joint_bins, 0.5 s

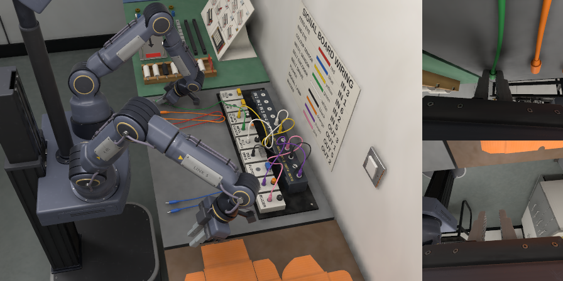R joints 6 28 -36 75 -20 97 -35, 328 -496 250, -57 0 -82, 1 -100 0, 22. L joints -3 55 -18 99 -33 68 -12, 335 325 16, -61 37 -71, -52 -85 0, 11. Torso joints 521. Base. Camera 213 -1123 1328, 16 66 -73, 98 -21 3

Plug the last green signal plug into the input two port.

128 128 128 128 128 128 128 50 126 112 130 128 131 130 124 0 128 128 128 128
